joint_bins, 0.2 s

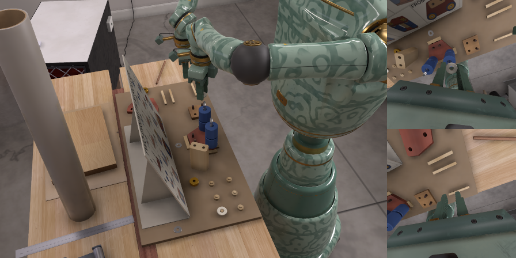R joints 89 69 -114 121 -128 80 -133, 349 -323 112, 0 0 -100, -25 -97 0, 20. L joints 95 -11 -106 83 120 -87 78, 358 -122 175, 0 0 -100, -65 -76 0, 27. Torso joints 442. Base. Camera 679 791 959, -21 -68 -70, -94 33 -3

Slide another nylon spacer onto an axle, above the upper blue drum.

128 128 128 128 128 128 128 45 125 131 125 133 122 132 129 0 128 128 128 128
